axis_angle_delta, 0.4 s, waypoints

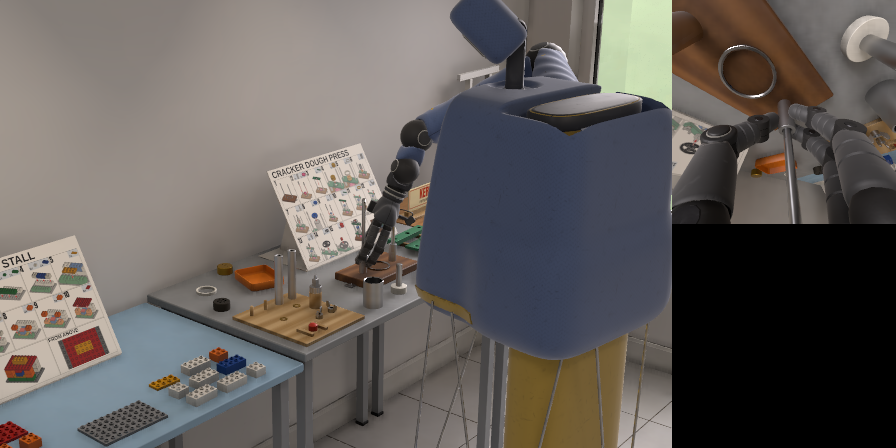R 640 -132 807, 19 38 -91, -80 60 8, 10, tips 0 -17 176, 15 15 176, -15 15 179. Base. Camera -1339 1729 1815, 71 -63 -32, -66 -75 0

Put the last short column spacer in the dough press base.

position: 0.0 0.0 -0.3; rotation: 0.70 -0.65 0.31 0.3; gripper: 0.0; thumb: 0.0 0.2 -0.1; index: 0.0 -0.1 0.0; middle: 0.0 -0.2 -0.1
base: 0.0 0.0 0.0
